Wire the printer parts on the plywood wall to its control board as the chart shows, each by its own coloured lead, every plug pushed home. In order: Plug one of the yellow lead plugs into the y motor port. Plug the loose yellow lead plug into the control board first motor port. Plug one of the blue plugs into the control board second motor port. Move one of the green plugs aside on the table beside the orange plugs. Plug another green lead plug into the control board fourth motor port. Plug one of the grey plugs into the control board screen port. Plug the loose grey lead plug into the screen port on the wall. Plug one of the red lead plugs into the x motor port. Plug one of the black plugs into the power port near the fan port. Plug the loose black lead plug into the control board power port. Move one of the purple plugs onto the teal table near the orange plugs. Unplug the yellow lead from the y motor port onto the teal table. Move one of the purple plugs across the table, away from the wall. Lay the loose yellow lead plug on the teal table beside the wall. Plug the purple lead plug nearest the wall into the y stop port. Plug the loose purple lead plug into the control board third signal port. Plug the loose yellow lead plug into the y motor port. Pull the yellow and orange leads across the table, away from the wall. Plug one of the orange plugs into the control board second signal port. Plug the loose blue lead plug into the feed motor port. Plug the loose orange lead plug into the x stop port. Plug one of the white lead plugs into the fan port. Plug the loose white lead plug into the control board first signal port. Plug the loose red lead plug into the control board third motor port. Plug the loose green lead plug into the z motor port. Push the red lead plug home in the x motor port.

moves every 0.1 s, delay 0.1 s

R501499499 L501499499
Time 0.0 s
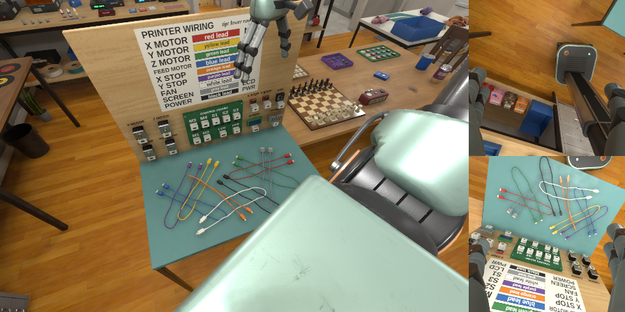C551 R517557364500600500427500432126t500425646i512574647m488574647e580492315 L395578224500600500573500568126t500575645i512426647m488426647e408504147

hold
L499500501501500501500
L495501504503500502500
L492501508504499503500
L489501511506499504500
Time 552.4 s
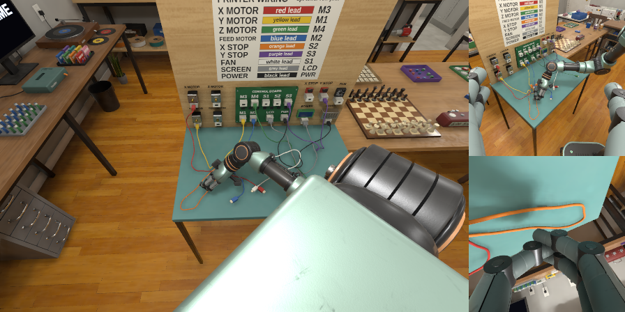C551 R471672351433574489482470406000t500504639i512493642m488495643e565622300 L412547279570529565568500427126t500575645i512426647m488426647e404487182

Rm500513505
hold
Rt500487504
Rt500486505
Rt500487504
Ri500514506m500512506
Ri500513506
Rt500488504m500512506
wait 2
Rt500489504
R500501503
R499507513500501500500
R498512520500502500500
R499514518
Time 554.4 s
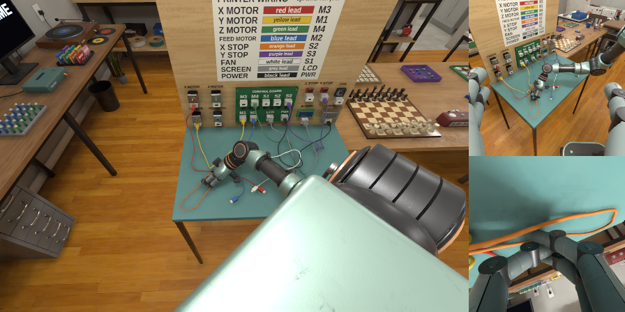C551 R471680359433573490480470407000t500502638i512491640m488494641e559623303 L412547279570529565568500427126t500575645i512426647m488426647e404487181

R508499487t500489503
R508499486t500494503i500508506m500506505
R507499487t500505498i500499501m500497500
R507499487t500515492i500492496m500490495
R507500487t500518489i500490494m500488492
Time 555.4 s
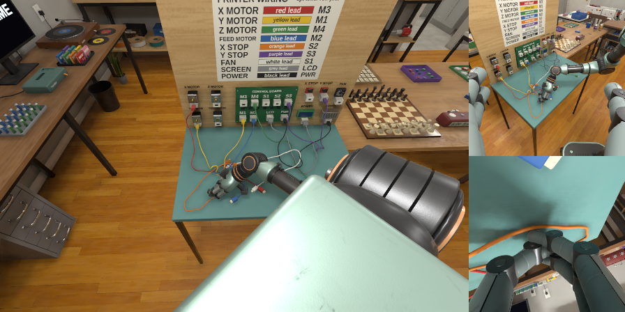C551 R478680347432573490481470406000t500505639i512489640m488491641e571622295 L412547279570529565568500427126t500575645i512426647m488426647e404487182

R507500486t500516489i500490494m500487492
R507500486
R508500486t500516489
R508500487t500517489m500486491
R508500487i500489493
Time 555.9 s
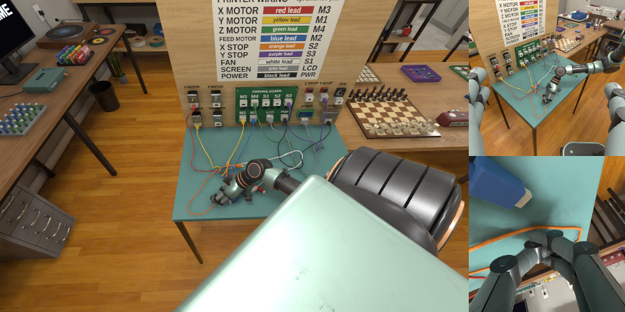C551 R482680340432573490481470406000t500506639i512489641m488492642e576620291 L412547279570529565568500427126t500575645i512426647m488426647e404487182

R507500487499499500500
R507500486
R507500486
R508500486500500500500
R506498488
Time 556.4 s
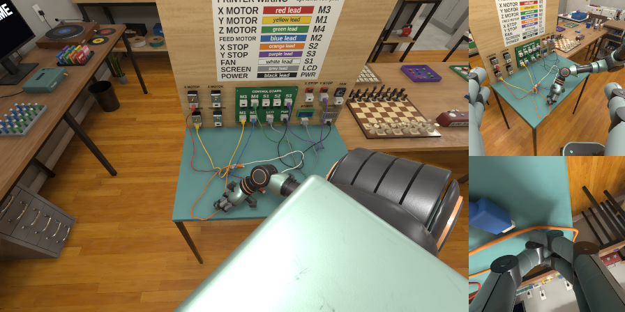C551 R485680333433573489482470406000t500507640i512489641m488492642e581618287 L412547279570529565568500427126t500575645i512426647m488426647e404487182

R503493495t500517487
R499485501
R498478504
R499477503
R500486501t500516488
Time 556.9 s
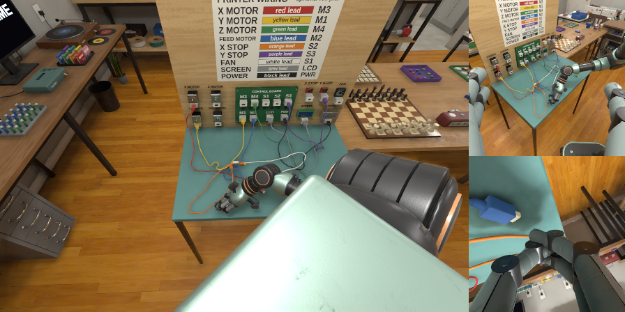C551 R486674332433573489482470406000t500507640i512490641m488492642e585615288 L412547279570529565568500427126t500575645i512426647m488426647e404487182

Rt500488505i500514505m500512504
hold
Rt500488505i500513505m500511504
hold
Ri500511505
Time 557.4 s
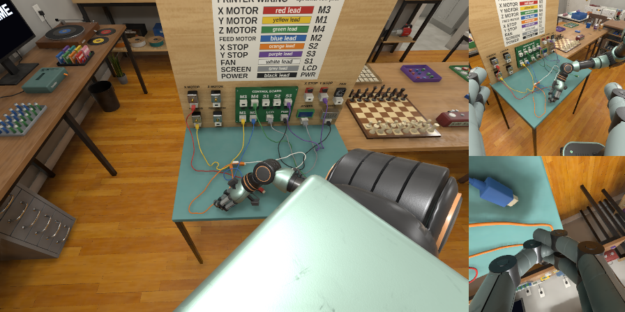C551 R486671332433573489482470407000t500505641i512494642m488496643e587614290 L412547279570529565568500427126t500575645i512426647m488426647e404487182

Rm500509504
Rt500488505
Ri500512505m500510504
hold
hold
Rt500488505m500511504
Rt500487504i500513505
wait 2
Rt500487505m500512505
Ri500514506m500513505
Rt500487505
hold
Rt500487505
hold
Rt500487504
Rm500513505
Ri500514506
Rt500488504i500514506m500512506
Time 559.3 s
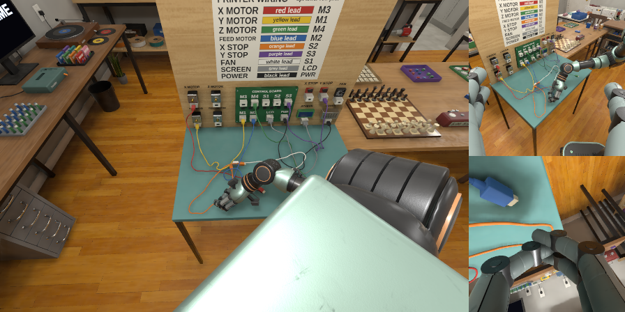C551 R486671332433573489482470406000t500502639i512492641m488495641e587614290 L412547279570529565568500427126t500575645i512426647m488426647e404487182

Ri500513506m500512506
hold
R499499508500501500500
R498498521
R496498529500501500500t500488504
R495499531
R495501531t500489504
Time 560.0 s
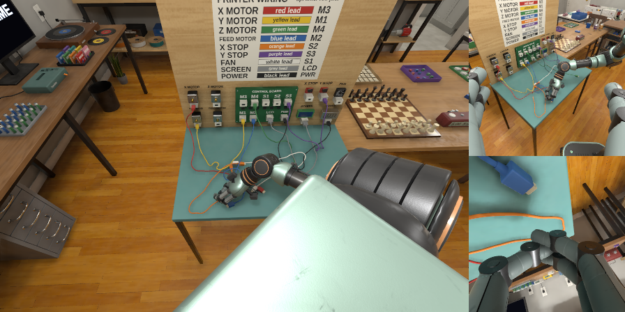C551 R485671339433573490481469407000t500502638i512492640m488494641e584614295 L412547279570529565568500427126t500575645i512426647m488426647e404487182

R495501530
R495504529t500489504
R494506529
R494510527
R495513525
